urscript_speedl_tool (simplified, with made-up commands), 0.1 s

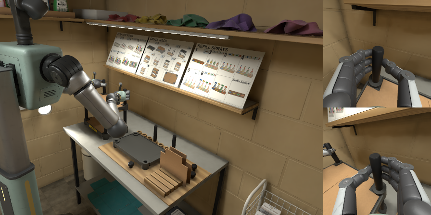R -242 514 1524, 19 16 97, 98 3 -20, 18, tips 0 -20 144, 23 15 147, 0 16 147, -23 16 146. L -455 515 1756, 40 21 89, 91 1 -42, 18, tips 0 18 144, 23 -17 146, 0 -18 146, -23 -17 146. Base. Camera 1619, 2 37 93, 100 -6 0

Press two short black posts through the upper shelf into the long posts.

right: speedl(in_tool([0.067, -0.001, -0.004, 0.00, 0.00, 0.00]), a=5)
right: rq_move(248)
right: set_thumb([0.000, 0.000, 0.000])
right: set_index([0.000, 0.000, 0.000])
right: set_middle([0.000, 0.000, 0.000])
right: set_ring([0.000, 0.000, 0.000])
left: speedl(in_tool([0.065, -0.001, -0.005, 0.00, 0.00, 0.00]), a=5)
left: rq_move(248)
left: set_thumb([0.000, 0.000, 0.000])
left: set_index([0.000, 0.000, 0.000])
left: set_middle([0.000, 0.000, 0.000])
left: set_ring([0.000, 0.000, 0.000])
set_base([0.000, 0.000, 0.00])
